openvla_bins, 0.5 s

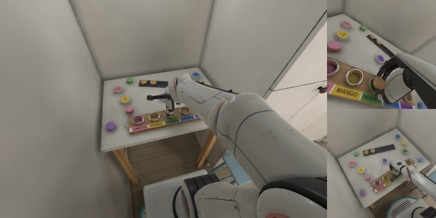R 37 5 743, 0 67 74, -3 -74 67, 40, tips 21 36 177, 34 98 178, 9 96 177, -15 61 79, -31 59 72. Camera 622, 0 -67 -74

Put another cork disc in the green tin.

128 130 132 128 128 128 47 128 128 128 128 128 128 128 128 128 128 128 128 128 128 128
